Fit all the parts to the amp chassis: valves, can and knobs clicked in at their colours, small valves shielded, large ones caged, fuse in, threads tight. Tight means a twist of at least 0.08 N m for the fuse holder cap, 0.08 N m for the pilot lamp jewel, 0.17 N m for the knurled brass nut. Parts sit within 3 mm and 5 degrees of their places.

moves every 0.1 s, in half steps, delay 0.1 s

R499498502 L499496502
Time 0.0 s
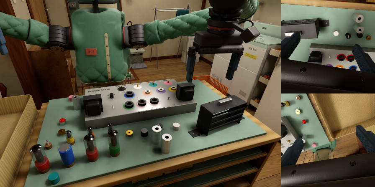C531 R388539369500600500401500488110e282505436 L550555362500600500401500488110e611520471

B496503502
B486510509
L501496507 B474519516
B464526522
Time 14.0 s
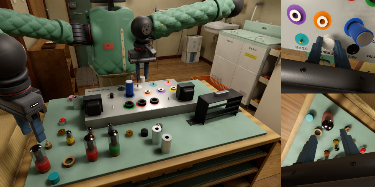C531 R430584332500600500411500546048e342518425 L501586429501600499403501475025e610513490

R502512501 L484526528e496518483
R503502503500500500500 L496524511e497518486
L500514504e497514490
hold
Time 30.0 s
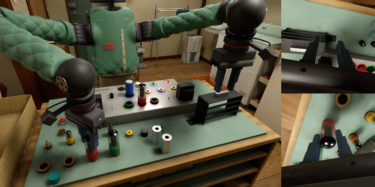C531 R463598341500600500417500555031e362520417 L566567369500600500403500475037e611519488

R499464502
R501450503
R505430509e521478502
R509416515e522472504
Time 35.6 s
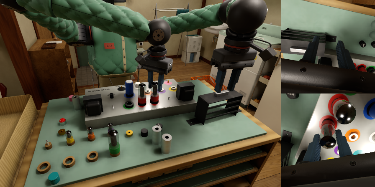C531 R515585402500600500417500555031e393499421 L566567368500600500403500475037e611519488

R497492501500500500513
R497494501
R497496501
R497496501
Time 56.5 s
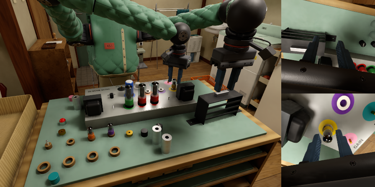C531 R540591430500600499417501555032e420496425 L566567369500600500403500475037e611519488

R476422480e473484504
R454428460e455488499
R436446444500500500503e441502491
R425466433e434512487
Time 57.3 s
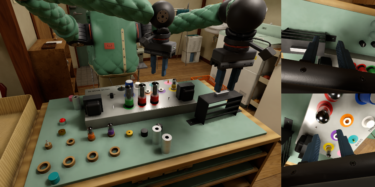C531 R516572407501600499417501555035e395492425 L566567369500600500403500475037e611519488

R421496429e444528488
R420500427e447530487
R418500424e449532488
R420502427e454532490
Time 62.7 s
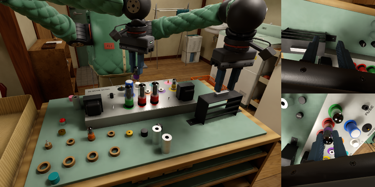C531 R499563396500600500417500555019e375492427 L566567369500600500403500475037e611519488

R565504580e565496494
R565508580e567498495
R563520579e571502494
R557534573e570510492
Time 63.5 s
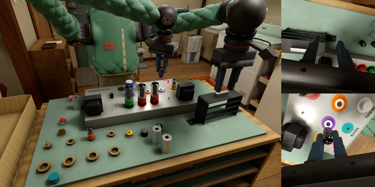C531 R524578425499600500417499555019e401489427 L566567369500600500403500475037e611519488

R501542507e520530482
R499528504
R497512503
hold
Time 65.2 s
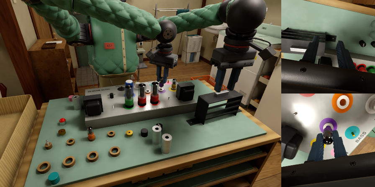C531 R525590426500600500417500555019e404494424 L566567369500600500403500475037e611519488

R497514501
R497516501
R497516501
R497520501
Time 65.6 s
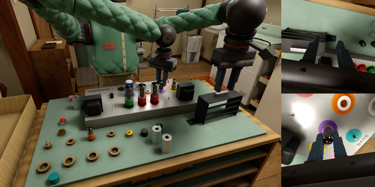C531 R524594426500600500417500555019e405495423 L566567369500600500403500475037e611519488

R497524501
R497526501500500500500
hold
hold
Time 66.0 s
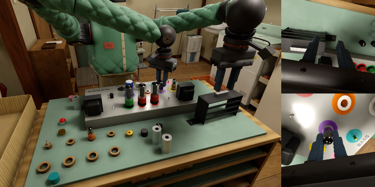C531 R524594426500600500417500555019e406496423 L566567369500600500403500475037e611519488

hold
R497510501e510510497
R497494501
R497492501
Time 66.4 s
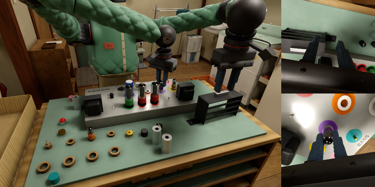C531 R525594426500600500417500555019e406496423 L566568369500600500403500475037e611519487

hold
hold
hold
R497492501500500500513
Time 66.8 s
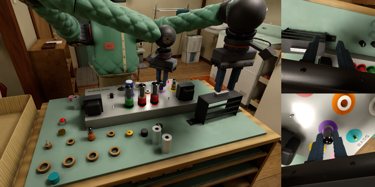C531 R525594426500600500417500555019e405495424 L566567369500600500403500475037e611519488

R497494501
R497496501
R497496501
R497480501
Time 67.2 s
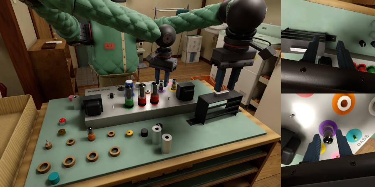C531 R524593426500600500417500555032e405495424 L566567369500600500403500475037e611519488

R497456497
R493430486500502500500
R486414471500504500508e484482509
R478416448500514500500e479482509
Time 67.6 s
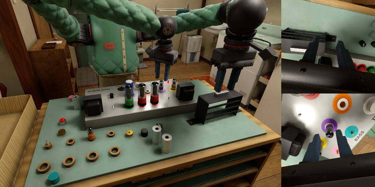C531 R524583423500600500417500556032e403493425 L566567369500600500403500475037e611519488

R472430426498528499500e479492504
R467458411500546500500e483502500
R463478403500560500500e490504498
R461496398500570500500e496508494
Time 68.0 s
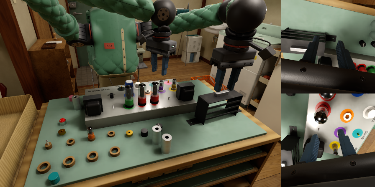C531 R518570406500600500435500576040e396488428 L566567369500600500403500475037e611519488

R462508401498572499500e504512491
R463520403498570499500e510518487
R466532409498562499500e516528483
R467552416498548499500e519540475
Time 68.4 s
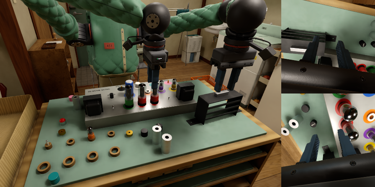C531 R510573384500600500483500599040e394487428 L566567369500600500403500475037e611519488

R470568425497534501500
R477580444497518501500
R484590459500508500500
R489580478e521556470
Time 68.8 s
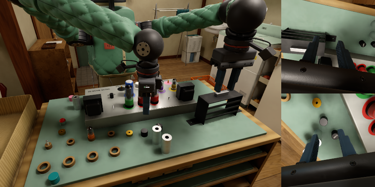C531 R505590369499600500505500600040e395495423 L566567369500600500403500475037e611519488

R493564491498500499500e522544478
R496548499e520538482
R497532501
R497516501
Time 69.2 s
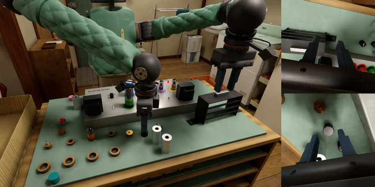C531 R504604366500600500506500600040e397502420 L566567369500600500403500475037e611519488

hold
hold
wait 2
R499508502
R500522504
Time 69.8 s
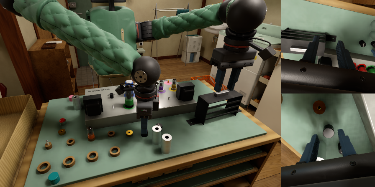C531 R504605366500600500506500600040e397503419 L566567369500600500403500475037e611519488

R499528504
R497524501
R497512501
hold
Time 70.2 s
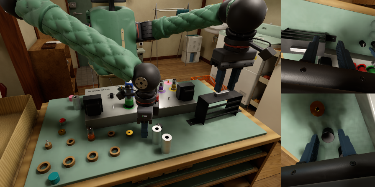C531 R504611366500600500506500600040e398506418 L566567369500600500403500475037e611519488

hold
R497498501501500498471
R497498501
hold
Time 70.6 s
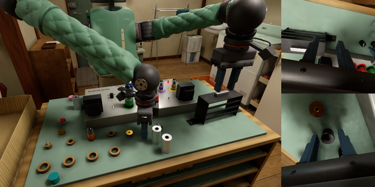C531 R504611367500600500506500600040e397506417 L566567369500600500403500475037e611519488

hold
hold
hold
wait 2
R499474504
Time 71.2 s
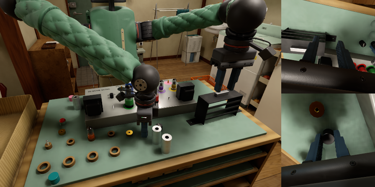C531 R504612367500600500506500600024e397507417 L566567369500600500403500475037e611519488

R499448504
R495422507e504478510
R493406512
R491398522
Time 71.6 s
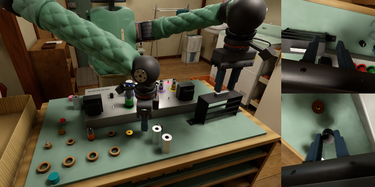C531 R504602367500600500506500600024e396502420 L566567369500600500403500475037e611519488

R485398533
R478402545e480458524
R472410560
R469426576
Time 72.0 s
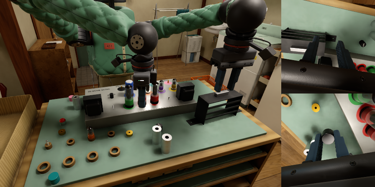C531 R502583372501600500506500600024e389490426 L566567369500600500403500475037e611519488

R462444588
R459466596e459472527
R457484601e460474525
R459498602e461484521
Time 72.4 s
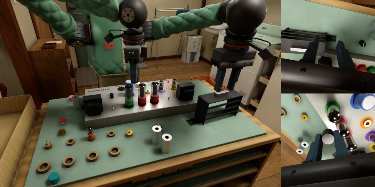C531 R494569392501600499506501600024e377480435 L566567369500600500403500475037e611519488

R456506603e462488519
R457520601e466494514
R459532596e473498508
R463552586e486506498
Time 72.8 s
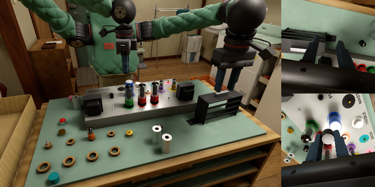C531 R485570414501600499506501600024e367474442 L566567369500600500403500475037e611519488

R470568570e498514488
R482570545
R490562524
R493548512
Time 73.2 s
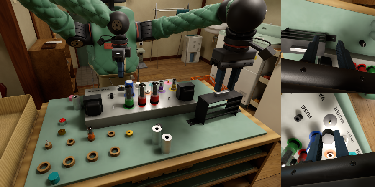C531 R479584429500600500506500600024e365475442 L566567369500600500403500475037e611519488

R496534505
R497516503
hold
hold
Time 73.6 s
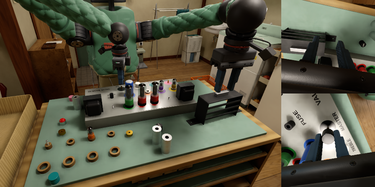C531 R478592430500600500506500600024e366477439 L566567369500600500403500475037e611519488

hold
R497502501
R496506500
R496510500
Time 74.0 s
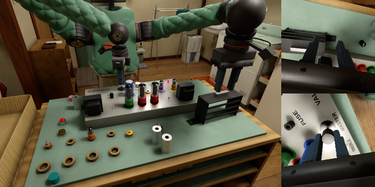C531 R478593430500600500506500600024e366477439 L566567369500600500403500475037e611519488

R497514501e518508488
R499516502e520510487
R499518502
R497520501
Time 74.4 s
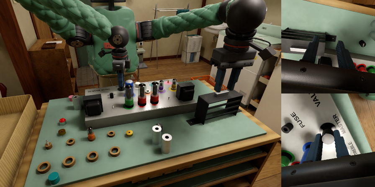C531 R478596430500600500506500600024e368477438 L566567369500600500403500475037e611519488

R497518501500500500500
R497518501
R497522501
R497524501
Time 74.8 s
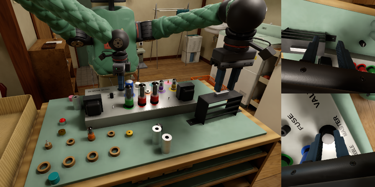C531 R478599430500600500506500600024e369479437 L566567369500600500403500475037e611519488

hold
hold
hold
R497508501
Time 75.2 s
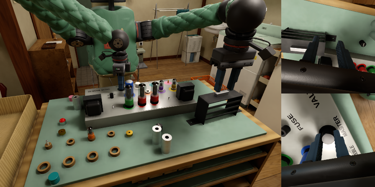C531 R478599430500600500506500600024e369479437 L566567369500600500403500475037e611519487

R497494501
R497492501
hold
hold
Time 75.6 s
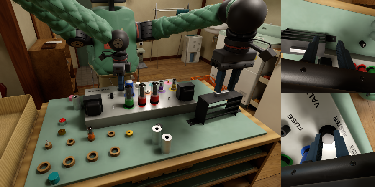C531 R478599430500600500506500600024e369479437 L566568368500600500403500475037e611519488

hold
R497492501500500500512
R497494501
hold
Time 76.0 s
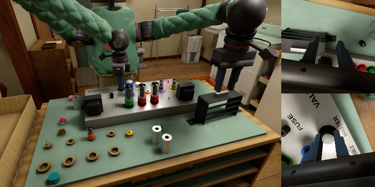C531 R478599430500600500506500600024e369479437 L566567369500600500403500475037e611519488

hold
R497482501
R497462497e495496507
R492438482e481492514
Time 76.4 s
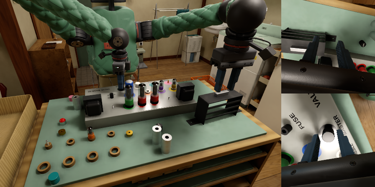C531 R478596430500600500506500600036e368479437 L566567369500600500403500475037e611519488

R486422466500500500504e470498511
R477424445
R470438425500498500500
R468462414500494500500
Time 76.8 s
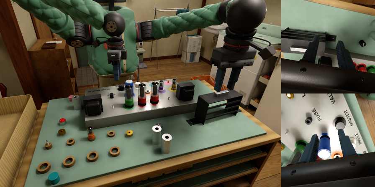C531 R474581420500600500506500600040e360476442 L566567369500600500403500475037e611519488

R467474405500494500500e481530482
R466486407499492502500e491530479
R463492403497490501500e491536475
R465502406498490499500e485560462
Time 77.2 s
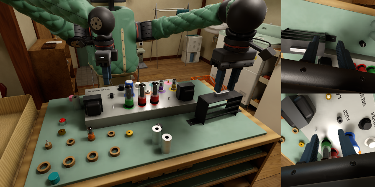C531 R467576399500600500500500600040e354482440 L566567369500600500403500475037e611519488

R465506406498490499500e484576455
R463512403500488500500e493568458
R465512404500488500500e505550465
R465514404498488499500e513542468
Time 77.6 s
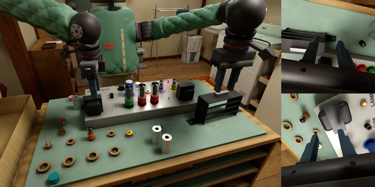C531 R460578378500600501491499600040e349493434 L566567368500600500403500475037e611519488

R466514407497488501500
R466514407497488501500
R467516405498490499500
R466516407500492500500e531542467
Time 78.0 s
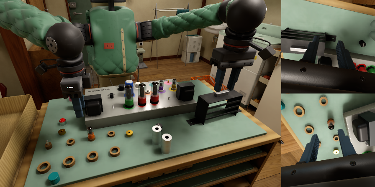C531 R453582357500600500482500598040e349501429 L566567369500600500403500475037e611519488

R465518404500490500500e538542466
R468524407498492499500e540546464
R469532412497494501500e543552463
R472544420e545556462
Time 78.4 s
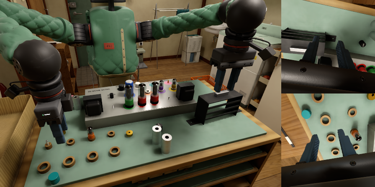C531 R445588336500600501476499597040e354509424 L566567369500600500403500475037e611519488

R476556432498498499500e544558461
R483558457
R492552477
R498538495
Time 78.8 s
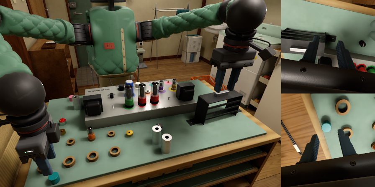C531 R441600322500600500475500597040e358518418 L566567368500600500403500475037e611519488

R499526502
R501510503
hold
hold
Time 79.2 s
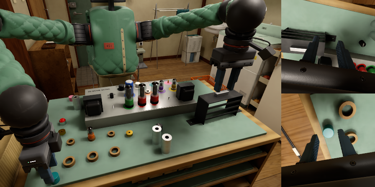C531 R441605322500600500475500597040e359521417 L566567369500600500403500475037e611519488

R499498502
hold
hold
R500496504
hold
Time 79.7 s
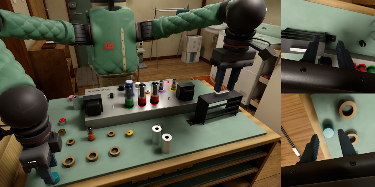C531 R441605322500600500475500597040e359521417 L566567369500600500403500475037e611519488

hold
hold
R499510502
R497522501499500502500
R497526501
